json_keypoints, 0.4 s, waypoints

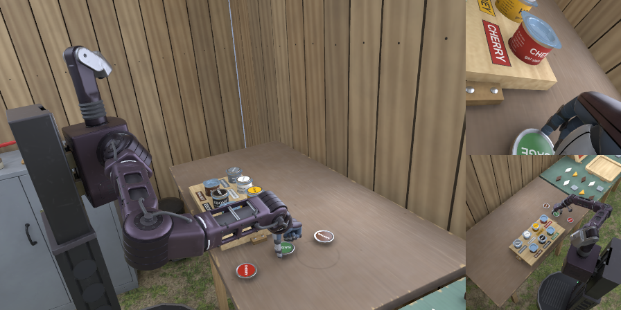R 333 -448 835, 0 0 -100, 92 40 0, 34, tips 12 7 104, 12 71 105, 5 36 63, -8 34 56, -18 33 50. Base. Camera -130 -945 1374, 52 77 -36, 79 -59 -12
{"arm": {"points": [332.7, -447.8, 955.1, 307.9, -458.6, 835.1, 357.3, -437.0, 835.1], "thumb": [12.5, 7.1, 104.3], "index": [12.5, 70.8, 105.3], "middle": [5.2, 36.4, 62.6], "ring": [-8.0, 33.5, 55.8], "little": [-18.0, 32.5, 49.6]}, "base": [0.0, 0.0, 0.000]}

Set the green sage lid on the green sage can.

{"arm": {"points": [332.0, -443.8, 970.9, 314.4, -451.5, 850.9, 349.4, -435.9, 850.9], "thumb": [12.6, 10.5, 104.3], "index": [12.4, 68.4, 105.3], "middle": [5.2, 36.4, 60.2], "ring": [-8.0, 33.5, 53.4], "little": [-18.0, 33.5, 48.6]}, "base": [0.0, 0.1, 0.000]}
